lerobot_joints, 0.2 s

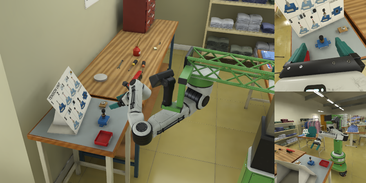R joints -64 78 84 135 -34 -81 113, 821 0 185, 82 0 -57, 0 -100 0, 94. Torso joints 446. Base. Camera 190 1249 1171, 30 -78 -54, -93 -38 3
{"j1.pos": -64.3, "j2.pos": 77.7, "j3.pos": 84.0, "j4.pos": 134.5, "j5.pos": -34.2, "j6.pos": -81.0, "j7.pos": 112.8, "grip.pos": 100, "t1.pos": 446.4, "forward.pos": 0.0, "left.pos": 0.0, "turn_left.pos": 0.0}

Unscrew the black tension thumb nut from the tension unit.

{"j1.pos": -64.3, "j2.pos": 77.7, "j3.pos": 84.0, "j4.pos": 134.6, "j5.pos": -34.2, "j6.pos": -81.0, "j7.pos": 112.8, "grip.pos": 100, "t1.pos": 446.4, "forward.pos": 19.6, "left.pos": 0.0, "turn_left.pos": 0.0}
